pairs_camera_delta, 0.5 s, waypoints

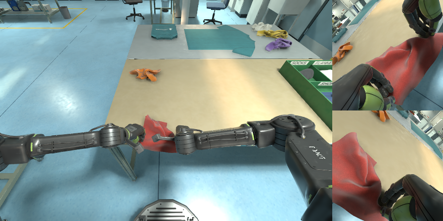R 62 149 670, 1 65 76, 13 -76 64, 4, tips 15 37 124, 22 57 125, 4 55 125, -12 51 122, -28 53 109. L -128 149 672, -1 64 76, -45 68 -58, 5, tips 15 -37 124, 21 -58 125, 4 -57 125, -13 -53 122, -28 -55 109. Base. Head 0 50. Camera 1441, 0 -64 -77

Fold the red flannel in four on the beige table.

R: position x=+10 y=+8 z=-28 rotation rx=+10.2 ry=-4.5 rz=-2.3 grip=+12 thumb thumb_x=+0 thumb_y=-6 thumb_z=+0 index index_x=+0 index_y=+6 index_z=+0 middle middle_x=+0 middle_y=+8 middle_z=+0 ring ring_x=+0 ring_y=+10 ring_z=-1 little little_x=+0 little_y=+11 little_z=+0 | L: position x=-1 y=+7 z=-29 rotation rx=+9.0 ry=+0.5 rz=-7.9 grip=+12 thumb thumb_x=+0 thumb_y=+7 thumb_z=+0 index index_x=+0 index_y=-5 index_z=+0 middle middle_x=+0 middle_y=-7 middle_z=+0 ring ring_x=+0 ring_y=-12 ring_z=+0 little little_x=+0 little_y=-12 little_z=+0 | base forward=+0 left=+0 turn_left=+0.0
